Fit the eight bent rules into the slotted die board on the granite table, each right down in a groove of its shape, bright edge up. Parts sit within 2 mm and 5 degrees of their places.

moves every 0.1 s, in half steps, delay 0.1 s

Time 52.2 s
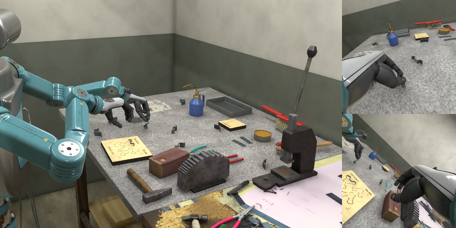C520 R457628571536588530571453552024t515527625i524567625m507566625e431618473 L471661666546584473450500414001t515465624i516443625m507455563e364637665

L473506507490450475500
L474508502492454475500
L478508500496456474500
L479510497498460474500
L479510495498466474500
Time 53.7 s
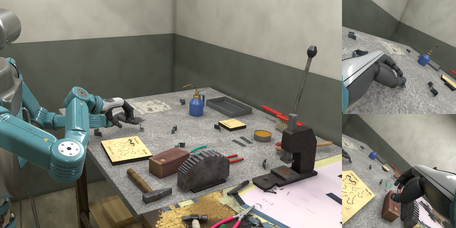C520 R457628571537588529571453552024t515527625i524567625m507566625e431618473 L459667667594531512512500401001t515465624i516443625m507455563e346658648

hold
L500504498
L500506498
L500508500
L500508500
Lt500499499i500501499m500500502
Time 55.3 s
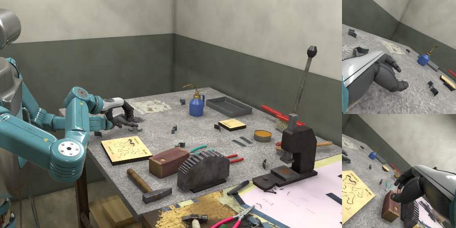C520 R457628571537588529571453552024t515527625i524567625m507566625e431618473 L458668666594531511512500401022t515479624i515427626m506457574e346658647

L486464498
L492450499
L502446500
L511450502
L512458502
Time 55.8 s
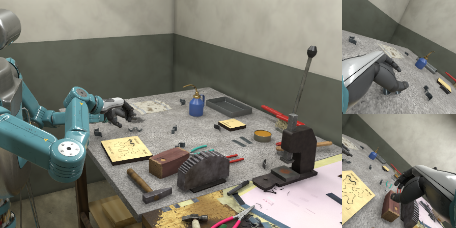C520 R457628571537588530571453552024t515527625i524567625m507566625e431618473 L458657666594531511512500401022t515479624i515427626m506457574e346656650

L508474501e513492508
hold
hold
hold
L501500504506506509500t500499500i500501500
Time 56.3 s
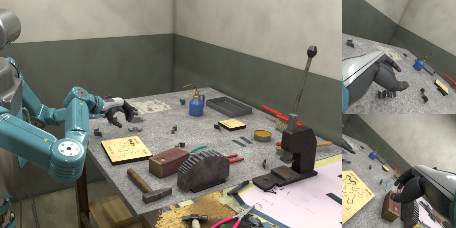C520 R457628571537588529571453552024t515527625i524567625m507566625e431618473 L459653666594531511512500401022t515479624i515427626m506457574e348655651

L503498506511514518500
L505496507515524530500t500499500
L508498509518532536500
L510496511521540539500
L510498513521546539500e494428574
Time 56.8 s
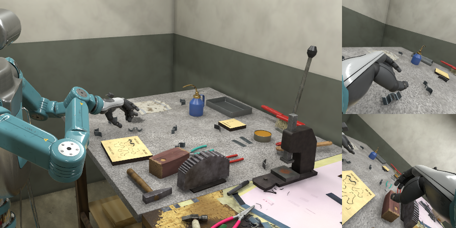C520 R457628571537588530571453552024t515527625i524567625m507566625e431618473 L460654668584554497487515402021t515478624i515428626m506457574e347647663

L511498514518552537500
L511502514514556536500
L512502512509560531500
L512502512507560527500
L510502513502560522500
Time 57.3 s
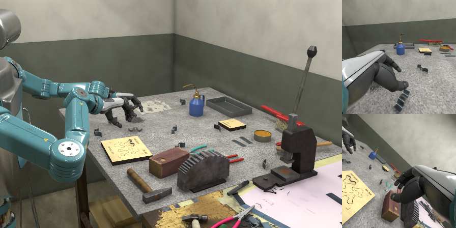C520 R457628571537588529571453552024t515527625i524567625m507566625e431618474 L462655670556577470438515423020t515478624i515428626m506457574e348627678

L511502514499558518500
L511504514494554513500
L511506514491552510500
L512508512489552508500
L512510508487550504500
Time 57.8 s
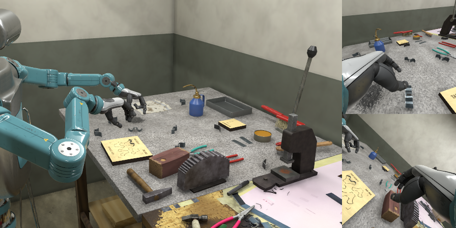C520 R457628571537588529571453552024t515527625i524567625m507566625e431618474 L463657673525581446408503461020t515478624i515428626m506457574e357619679

L511516506484548503500
L509526505488538500500
L506532501492526499500
L500524500496512501500
hold
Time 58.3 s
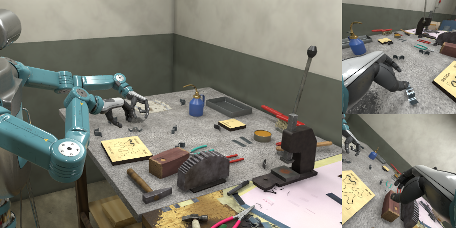C520 R457628571537588529571453552024t515527625i524567625m507566625e431618474 L465662673507574433401500489020t515478624i515428626m506457574e376620669

hold
L500502502
hold
hold
L491508495
L482516491
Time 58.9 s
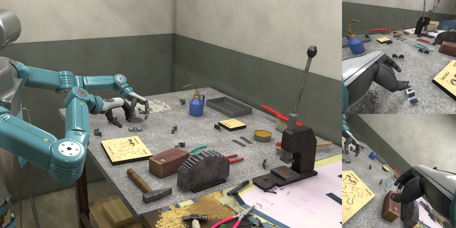C520 R457628571537588529571453552024t515527625i524567625m507566625e431618474 L465663673507575434401500489020t515478624i515428626m506457574e375620669

L478520489
L478520489
L482522487
L486524488
L492528489
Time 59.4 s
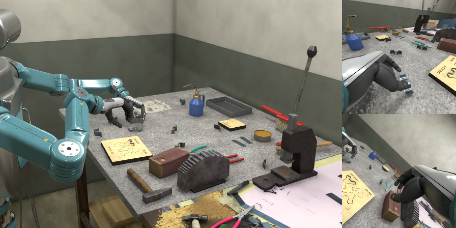C520 R457628571537588530571453552024t515527625i524567625m507566625e431618473 L459668670507575434401500489020t515478624i515428626m506457574e367625672

L496530490
L501528492
L501524494
L501516496
hold
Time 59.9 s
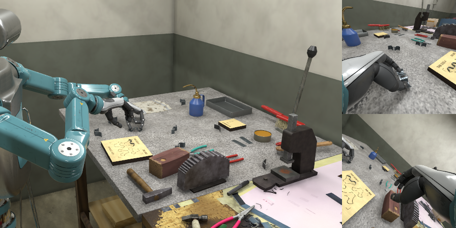C520 R457628571537588529571453552024t515527625i524567625m507566625e431618474 L459674668507574434401500489019t516477624i516430625m506457574e367628670

hold
Lt498499500i499502500
Lt498496500i499504500
Lt499496500i500504500
Lt499496500i500505500
Lt499496500i500505500
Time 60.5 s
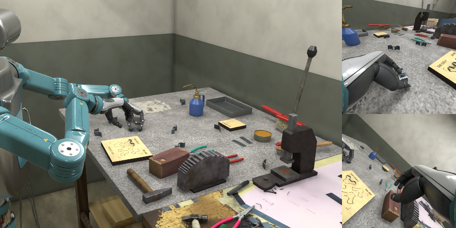C520 R457628571537588529571453552024t515527625i524567625m507566625e431618474 L459675668507574434401500489013t516473624i516434625m506457574e367628670

Lt499496500i500505500
Lt499501500i500505500
Lt499499499i500503499
L498502498t500494499i501506498m500500499
L498500498t500490498i501508497m500500497
L498496500504502501500
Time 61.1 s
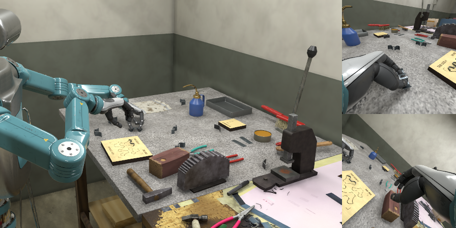C520 R457628571537588529571453552024t515527625i524567625m507566625e431618474 L459675668507575434401500489009t516471624i516439625m506457574e367628670

L500492498514502502500t500493498i501506498m500500497
L501488496527500504500t500496499i500504499m500500497
L501488494535498504500i500503499m500500497
L501488494539500504500m500500497
L501490494539500504500t501495499i501505499e487470520
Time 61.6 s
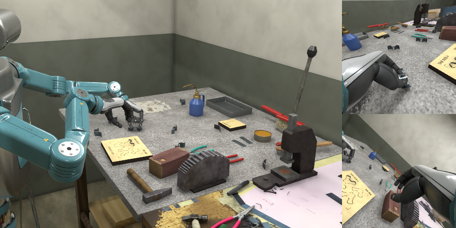C520 R457628571537588530571453552024t515527625i524567625m507566625e431618474 L459673667505587450401500489009t516471624i515438625m506456569e362624674

L501490494539500506500t501494499
L501490494541500505500i501506499m500499498
L501494492541500505500t500493498i501507498
L501496492541500505500t500492498i501508498m500499497
L501496492541500505500
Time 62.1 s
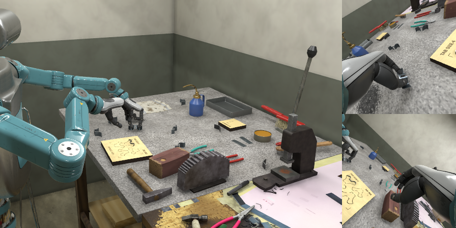C520 R457628571537588529571453552024t515527625i524567625m507566625e431618473 L459672667501599485401499489008t516470624i516439626m506455566e362619677

L501496492541502505500m500500498
L501500492541500505500
L503500491541500505500t501495499i501505499
L503502491541500505500t501496499i500504499m500500501
L501502494541500505500m500501502
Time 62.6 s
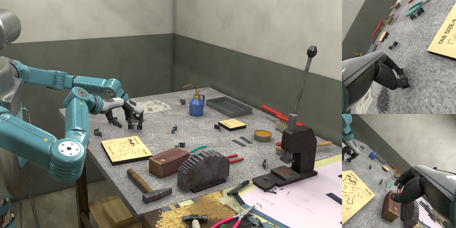C520 R457628571537588529571453552024t515527625i524567625m507566625e431618474 L459671666497598522401500489008t516470624i516438626m506455564e367619674

L501504494541500503500m500501503
L501504492541500503500t500496499
L501506492541500505500m500500502
L501508492539500506500
L501510494539500506500
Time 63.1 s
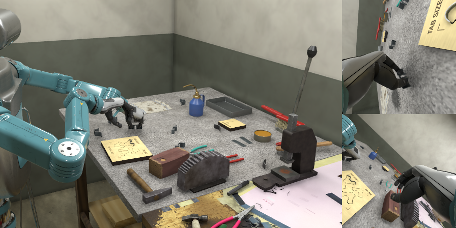C520 R457628571537588529571453552024t515527625i524567625m507566625e431618474 L459672666494583556401500489008t516471624i515438626m506456567e374622669

L501512496539500506500e530510475
L501510496531500505500
L500506498
L500504500
L498506500
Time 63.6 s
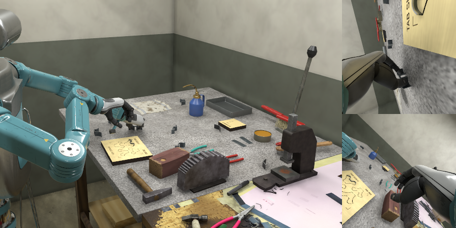C520 R457628571537588529571453552024t515527625i524567625m507566625e431618474 L459673666492567574401500489008t516471624i515438626m506456567e378624665

L500506500t500498499i500502499
Lt500499500i500501500
Lt500501500i500499500
Lt500502500i500498500
Lt500502500i500498500
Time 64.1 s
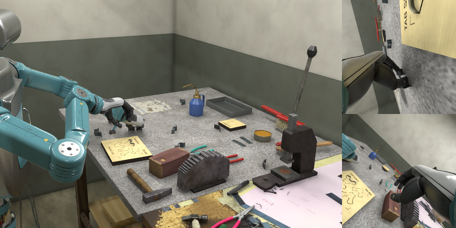C520 R457628571537588529571453552024t515527625i524567625m507566625e431618474 L459674666492567574401500489011t516473624i515437626m506456567e378625665

Lt500503500i499497500
Lt500507500i500491500m500500502
Lt500505500i500493500
Lt499502500m500499503
Lm500500502
L499490496m500500502
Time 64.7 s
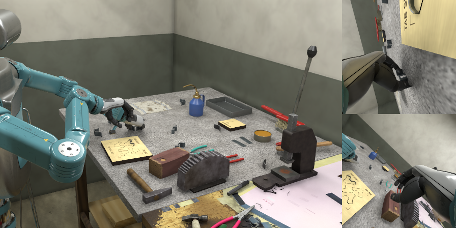C520 R457628571537588529571453552024t515527625i524567625m507566625e431618474 L459674666492567574401500489021t515478624i515429626m506456570e378625665

L500472490m500500502
L501456492m500500502
L502446498m500500502
L499448504m500500502
L499454508
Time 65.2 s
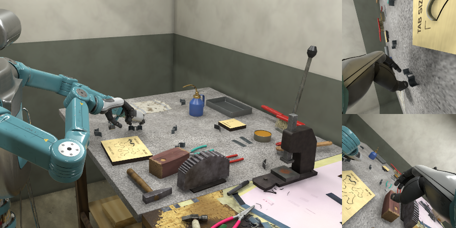C520 R457628571537588530571453552024t515527625i524567625m507566625e431618474 L459665664492567574401500489020t515478624i515428626m506456573e379621666

L499468508
L501484504
hold
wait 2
Lt500504501i500495501m499500505
Lt500514502i500484501m499495523
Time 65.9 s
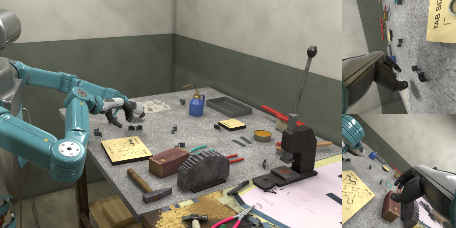C520 R457628571537588529571453552024t515527625i524567625m507566625e431618474 L459659666492567574401500489021t515478624i515428626m506456574e378619667

Lt500524500i504477500m498473543
Lt501526498i507476498m498452542
Lt500521497m501446525
Lt500512498i505490498m503463507
Lm502482500
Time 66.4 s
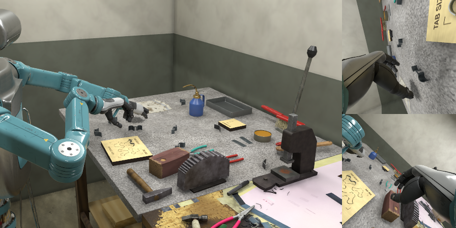C520 R457628571537588529571453552024t515527625i524567625m507566625e431618474 L459659666492567574401500489093t515510624i522398625m505404626e378619667

hold
L500498500500498498500t500498501i500505501m501503500
L498492502497494492500t500492501i500511501m500510500
L498488502491486483500t500488501i500513500m500512500
L497486505484476474500t500487501i500511500m500512500e494500503
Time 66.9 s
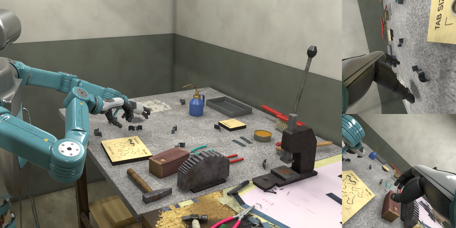C520 R457628571537588529571453552024t515527625i524567625m507566625e431618474 L459658666492568572401503486090t515508624i524404626m506401625e378619668

L495490507480466467500i500511500m500512500e496504501
L495492509478458463500i500512500m500512500
L495496507476456463500t500497498i500511500m500512500
L495496509474452464500t500493499i500512500m500512500
L493496509474450466500t500490500i500512500m500512500
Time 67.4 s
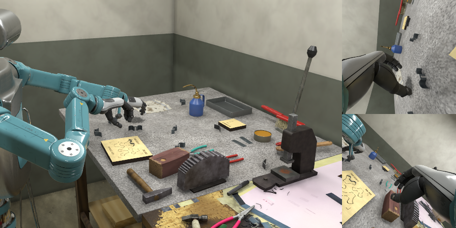C520 R457628571536588529571453552024t515527625i524567625m507566625e431618474 L458657667493584554416525451058t515494625i524422626m506421625e377622666

L495498509473448470500t500489500i500505500m500511500
L495500509473448474500t500489500i500506500m500505500
L495500509474446476500t500489500m500504500
L493500509474446478500t500493500i500501500m500501500
L493502509473444482500t500497499i500503499m500503499e521500478
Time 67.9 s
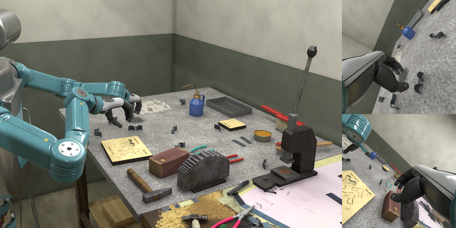C520 R457628571537588529571453552024t515527625i524567625m507566625e431618474 L457657668496596529456525413030t515478625i524433626m506433625e381626661

L493504509471444485500t500498500i500501500m500501500
L495504509474446488500
L495508507476452492500t500495499i500501499m500502499
L497512505481462495500t500499500i500499500m500499500
L499518504488474498500t500498500i500499500m500499500
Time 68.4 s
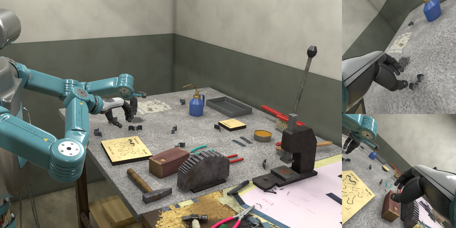C520 R457628571537588529571453552024t515527625i524567625m507566625e431618473 L455658670499600504503504400023t515474624i524435625m506435625e386626655

L498514502494486499500
hold
hold
hold
L510514496
